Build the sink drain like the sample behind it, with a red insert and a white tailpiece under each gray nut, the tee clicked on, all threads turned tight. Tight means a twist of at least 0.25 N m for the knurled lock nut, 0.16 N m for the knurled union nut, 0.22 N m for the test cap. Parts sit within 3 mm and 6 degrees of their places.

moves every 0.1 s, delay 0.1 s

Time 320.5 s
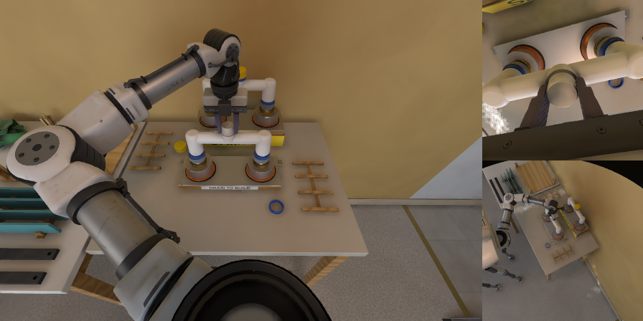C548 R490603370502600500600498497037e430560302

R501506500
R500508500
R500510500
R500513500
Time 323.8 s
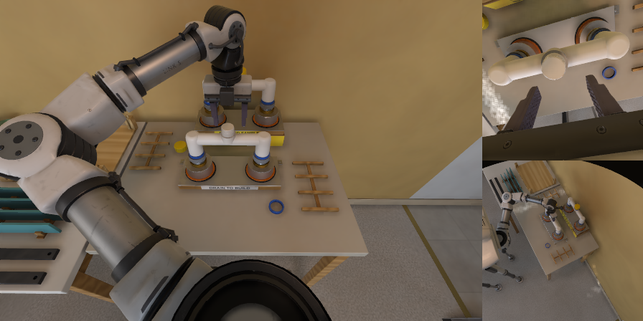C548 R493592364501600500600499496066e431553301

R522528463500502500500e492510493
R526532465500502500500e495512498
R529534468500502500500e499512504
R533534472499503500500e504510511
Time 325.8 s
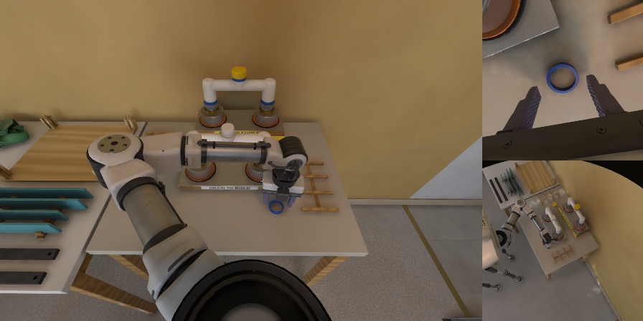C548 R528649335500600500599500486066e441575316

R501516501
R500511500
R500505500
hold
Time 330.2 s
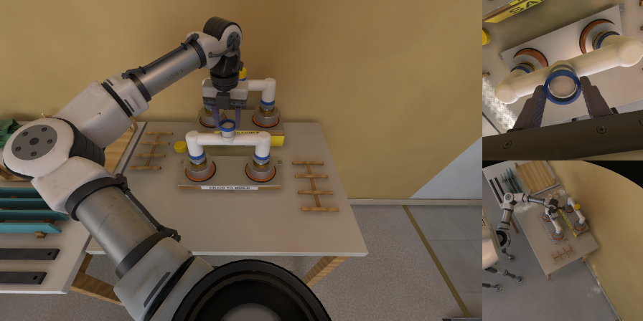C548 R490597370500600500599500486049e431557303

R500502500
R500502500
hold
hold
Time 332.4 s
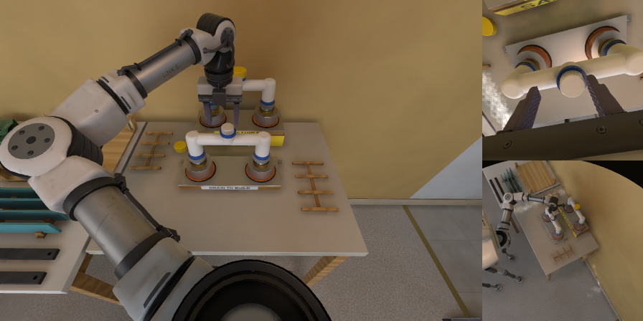C548 R483595374500600500600500507066e431555302

R456514528500463500500e500502501
R457519527500459500500e501505504
R458521526500457501500e502507505
R458522526500455501500e504509509
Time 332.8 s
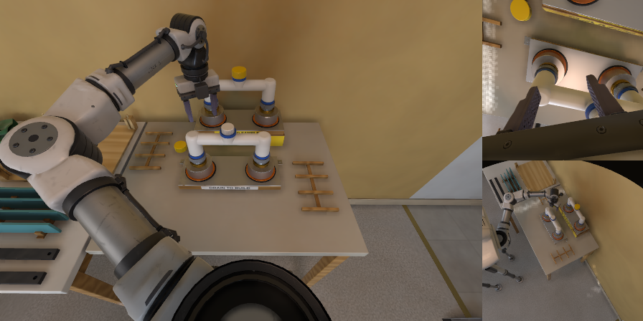C548 R468599384501600500586500550066e431556303

R459523526500455501500e506510511
R460526526500455501500e508512513
R463531524501455501500e508515514
R467536521501456501500e508518514
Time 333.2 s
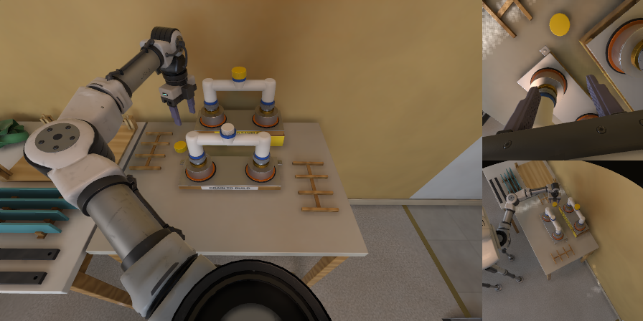C548 R451609395500600499539500592066e434561307

R473542518500459501500e509521513
R479547514500463501500e508523512
R486551510500467501500e506526509
R491550506501472501500e502525504
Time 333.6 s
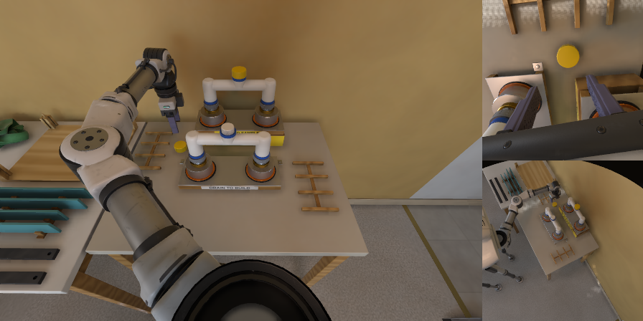C548 R439625403500600499481501598066e437569313

R496542503501481500500e501522503
R499530501501490500500e500515501
R500516500500496500500
hold
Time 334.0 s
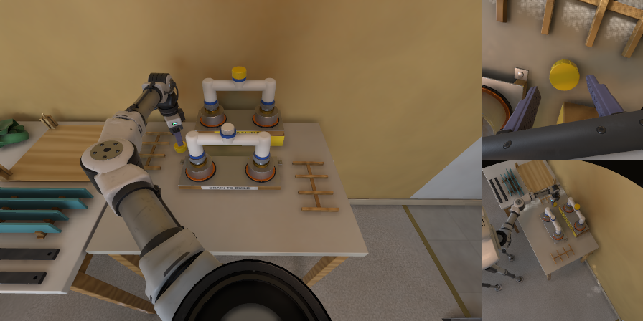C548 R436642405500600500453500589066e438578314

R500500500
hold
R500501501
R500510501
R500519501
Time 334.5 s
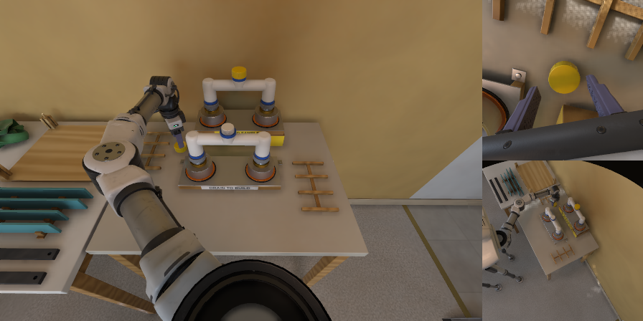C548 R436643405500600500453500588066e438578314

R500524501
R500520501
R500513500
R500506500
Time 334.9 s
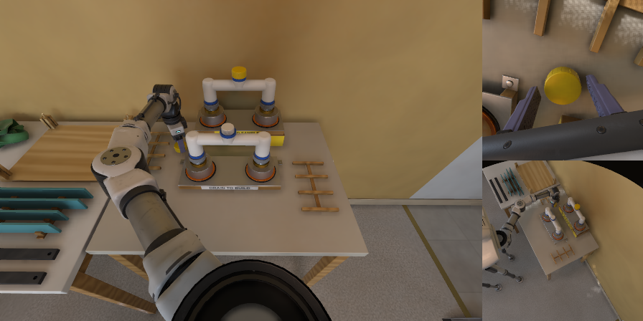C548 R436652405500600500453500588066e440583315

hold
hold
R500500500500500500480
hold
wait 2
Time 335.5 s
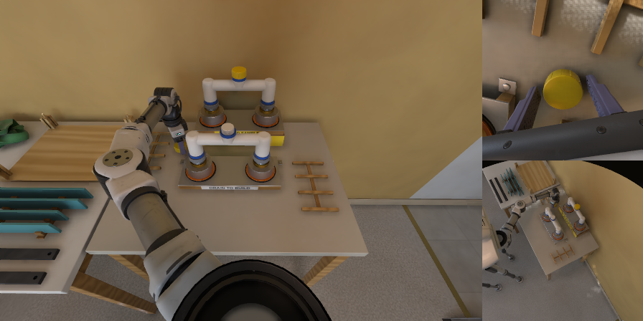C548 R436653405500600500453500588066e440584315

hold
hold
hold
hold
R500487500500497500500
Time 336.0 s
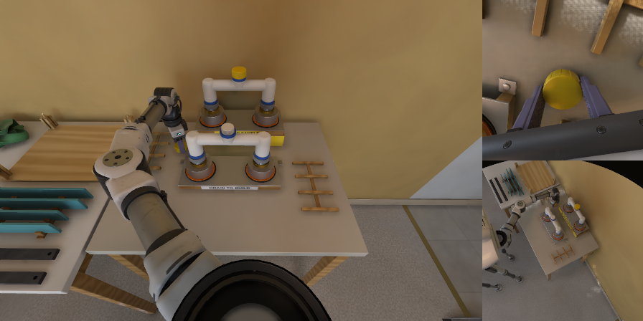C548 R436653405500600500453500588049e440584315

R501472500500493500500e497484498
R502456499500483501500e496475497
R505449496500473501500e495470496
R510446494500464500500e494469492
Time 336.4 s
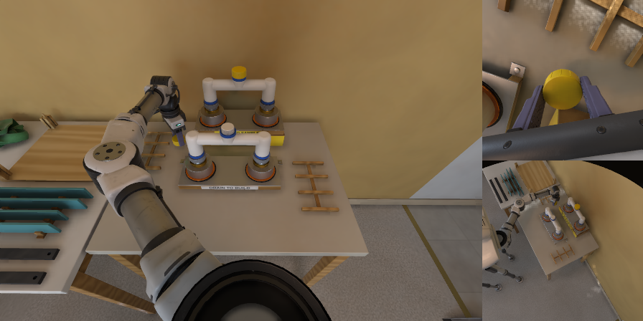C548 R437641405500600500439500579049e439579314

R515448490500458500500e493472490
R521450487500454500500e493470488
R526454483500451500500e493470487
R532460479500448500500e493472485
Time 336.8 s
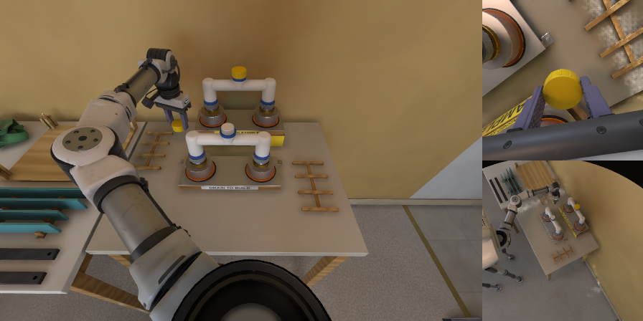C548 R444619400500600500405500531049e436566310

R537465477500447500500e494473485
R540469475500446500500e496473486
R541471474500446500500e499472487
R542473474500447500500e502472488
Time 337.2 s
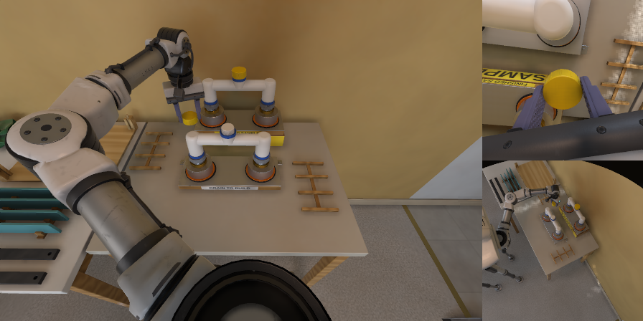C548 R459606390499600500410500457049e433554304

R543473474500450500500e501482491
R543474474500453499500e501486493
R542476474500457499500e500494496
R541482474500463500500e502493498
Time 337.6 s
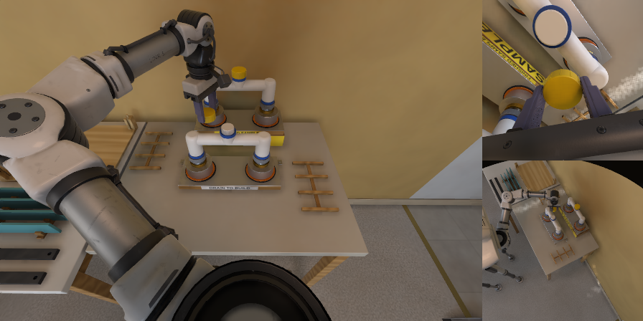C548 R476595379500600500458500409049e433545300

R538491477500470500500e501499501
R526504484500479500500e499507503
R514513492500488499500e497513504
R505513497500494499500e497510502
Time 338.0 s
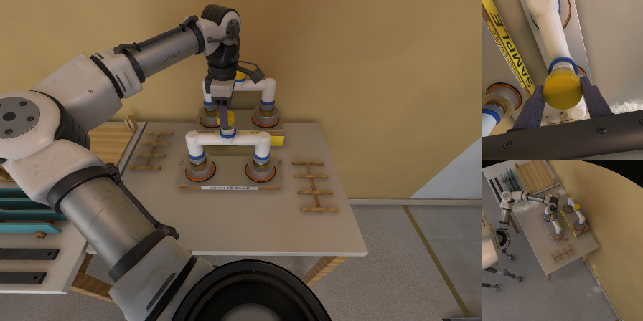C548 R489593371499600500494500400049e434544300

R502507499
hold
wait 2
R499501501
R499502501
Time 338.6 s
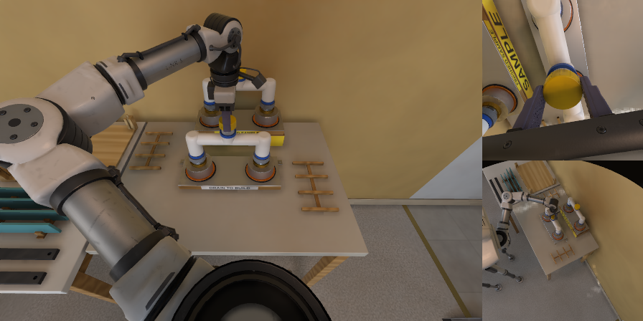C548 R490596370500600500497500400049e433547300

hold
R500502500
R500502500
R500503500
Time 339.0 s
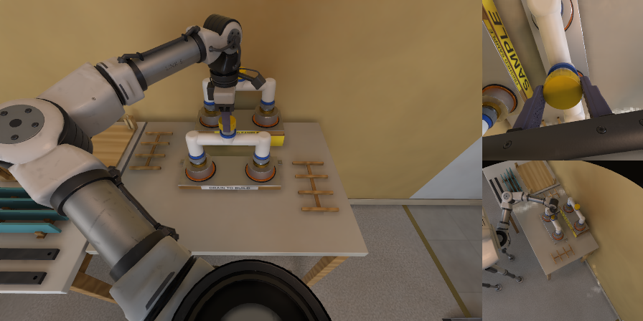C548 R490596371500600500497500400049e433548301

hold
R500502500
hold
hold
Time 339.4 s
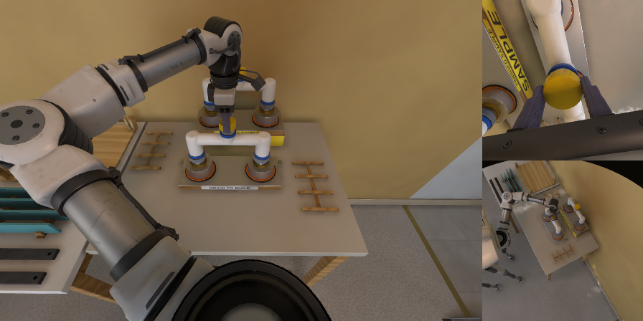C548 R490597371500600500497500400049e433548301

hold
R501503500
R501505500
R500506500
R500504500500504500500
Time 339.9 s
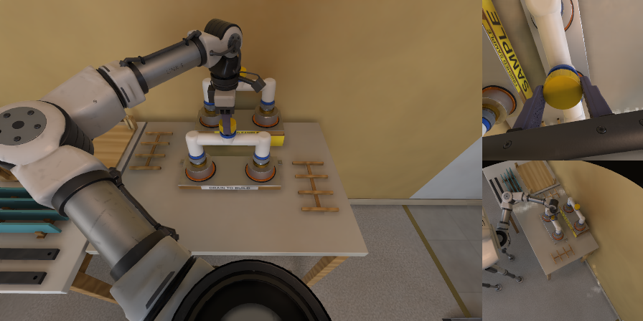C548 R490598371500600500497500400049e432549301

R500503500500523500500
R500503500500545500500e498511503
R500503500500557500500
R500503501499560500500
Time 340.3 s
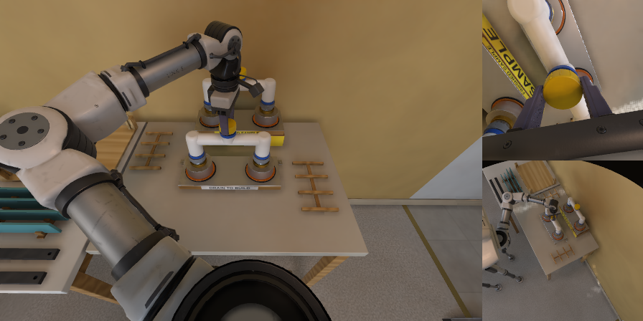C548 R490599371500600500458500409049e432553302

R500503501499560500500e499515505
R500502501499560500500
R500502501500560500500e499512503
R500502501500560500500e500499500
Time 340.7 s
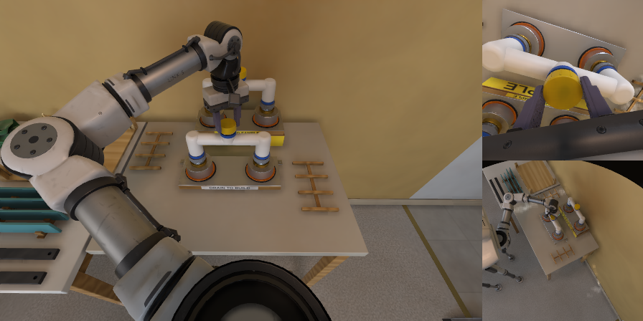C548 R490599371500600500408500461049e431557303

R500502501500560500500e500497499
R500502501499560500500e500503501
R501502501499560500500e501500501
R501502501500560500500e500497499
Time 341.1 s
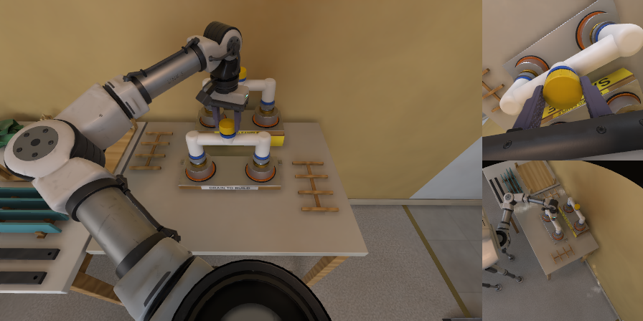C548 R490599371500600500409500542049e431558303

R501502501500561500500e500500500
R501502501499561500500
R501502501499560500500e500500500
R501502501499560500500e500497499
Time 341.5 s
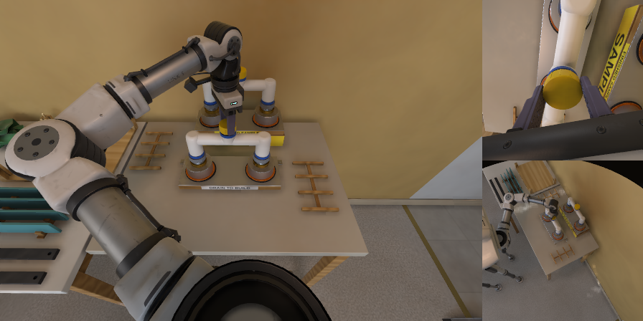C548 R490599371500600500471500596049e431558304

R501502500499560500500
R501502500499560500500e500501500
R501502500499560500500e501494499
R501502500499560500500
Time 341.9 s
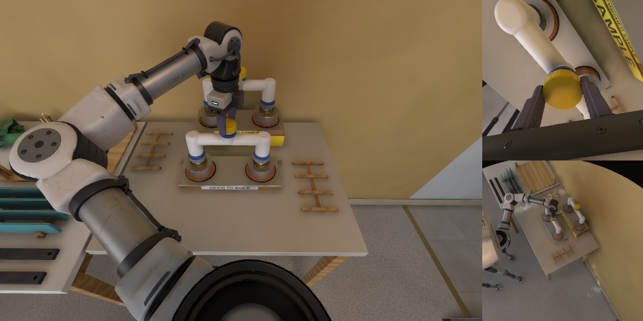C548 R490599371500600501561500579049e431557303

R501502500499560500500e500505502
R501502500499560500500e501496500
R501502500499560500500e501496500
R500502500499558501510
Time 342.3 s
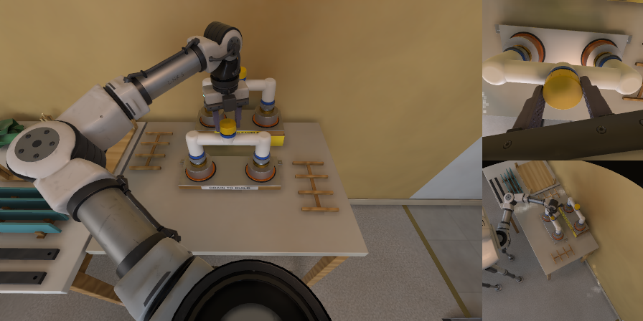C548 R490599371500600501598500518049e431558303

R500502500499546501509
R500502500499531501500e501506503
R500502500499515500500
R500500500500505500500
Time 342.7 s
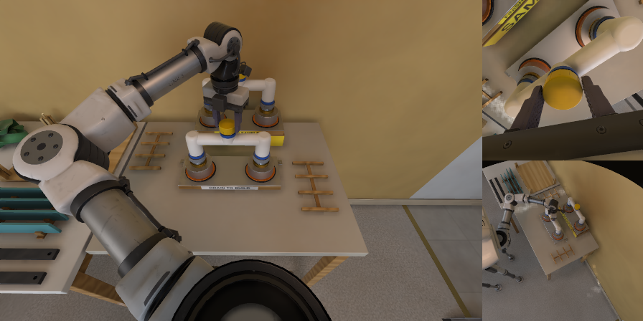C548 R490600371500600500588500452059e431560304

R500499500500501500500
hold
hold
hold
R500500500500475500500e500494498
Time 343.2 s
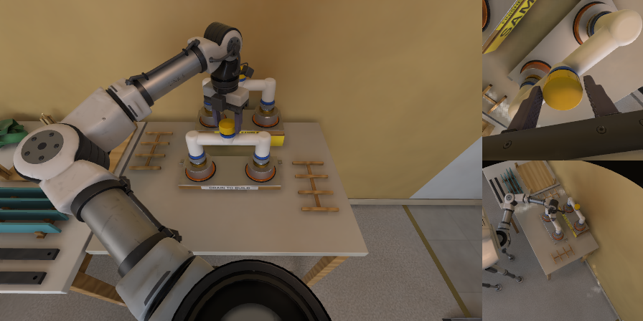C548 R490600371500600500587500451058e431560304

R500500500500450500500
R500500500501437500500e501486496
R500501499501437500500
R500500499500437500500e502482495
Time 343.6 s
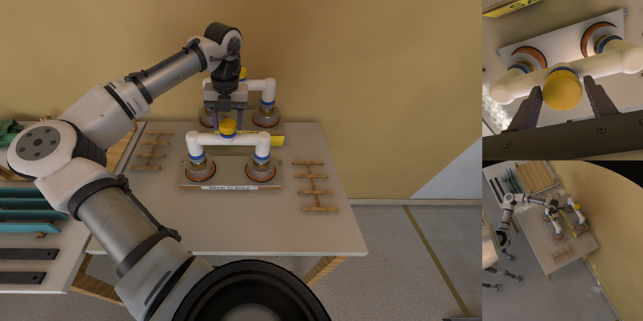C548 R490600371500600500600500504058e431557303

R500500500500436500500
R500499500500436500500e503482496
R500500500501437500500
R500500500500437500500e504482495
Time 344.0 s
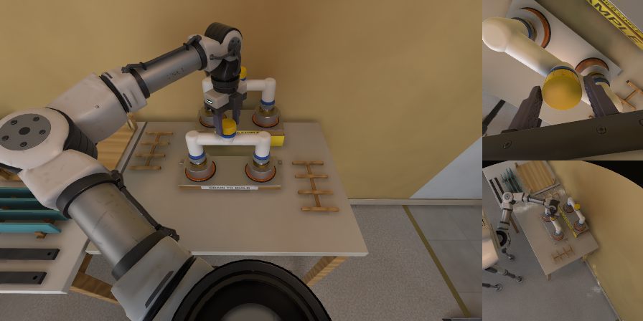C548 R490600371500600500559500581058e432551301

R500500500500436500500e502494499
R500500500500436500500
R500501500501437500500e500502501
R500500500501437501500e501500501
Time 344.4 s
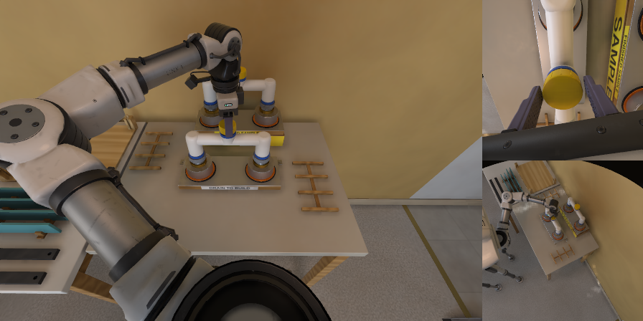C548 R490600371500600500474500596058e433547300

R500500500500436500500
R500500500500436500500e500501501
R500500500500436500500
R501500500501437500500e499504501
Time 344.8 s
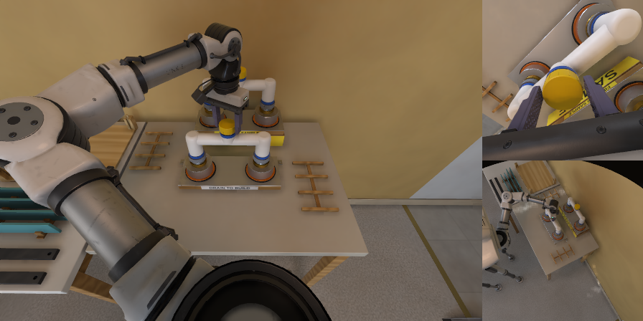C548 R490600371500600500408500539058e433547300

R500499500501437500500
R500500500500437500500e500499499
R500500500500436500500e501498500
R500500500500436500500
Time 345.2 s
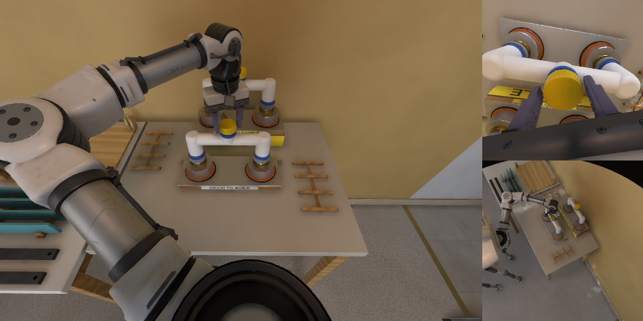C548 R490600371500600500412500453058e433547300

R500500500501439500485e499504501
R500500500500452500500
R500501500500473500500
R500500501500509500500
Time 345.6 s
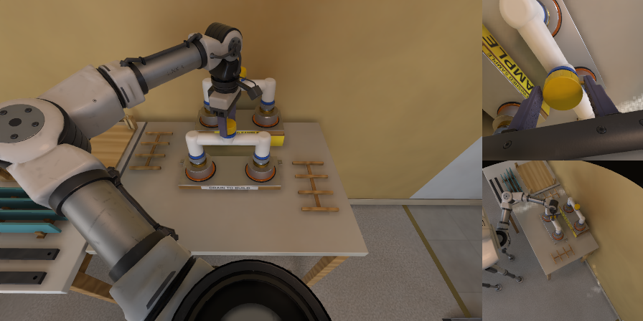C548 R490600371500600500474500403058e433547300

R500500500500542500500
R500500500500560500500e497516505
R500500500500564500500
R500500501499564500500e498515504
